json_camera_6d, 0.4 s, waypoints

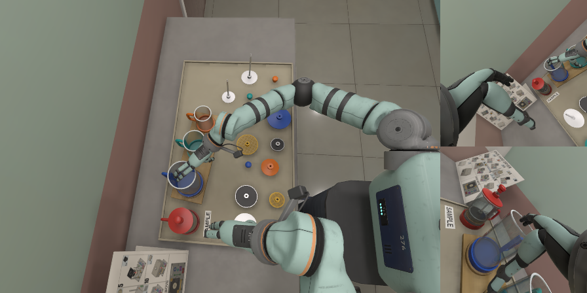R -83 78 859, -21 49 84, -79 43 -45, 81, tips 13 -30 90, 18 109 91, 3 109 92. L 33 169 515, 7 32 95, 100 4 -9, 81, tips 13 10 103, 18 -89 104, 3 -90 105. Base. Camera 1854, -7 -32 -95
{"right": {"position": [-0.083, 0.078, 0.859], "rotation": [0.580, 0.759, -0.296, -0.786, 0.428, -0.445], "gripper": 0.081, "thumb": [0.013, -0.030, 0.090], "index": [0.018, 0.109, 0.091], "middle": [0.003, 0.109, 0.092]}, "left": {"position": [0.033, 0.169, 0.515], "rotation": [0.065, -0.947, 0.314, 0.995, 0.040, -0.087], "gripper": 0.081, "thumb": [0.013, 0.010, 0.103], "index": [0.018, -0.089, 0.104], "middle": [0.003, -0.090, 0.105]}, "base": [0.000, 0.000, 0.000]}

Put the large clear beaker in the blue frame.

{"right": {"position": [-0.090, 0.070, 0.827], "rotation": [0.580, 0.759, -0.297, -0.787, 0.428, -0.445], "gripper": 0.081, "thumb": [0.013, -0.026, 0.094], "index": [0.018, 0.104, 0.095], "middle": [0.003, 0.105, 0.096]}, "left": {"position": [0.032, 0.169, 0.515], "rotation": [0.066, -0.947, 0.316, 0.995, 0.040, -0.087], "gripper": 0.081, "thumb": [0.013, 0.010, 0.103], "index": [0.018, -0.089, 0.104], "middle": [0.003, -0.090, 0.105]}, "base": [0.000, 0.000, 0.000]}
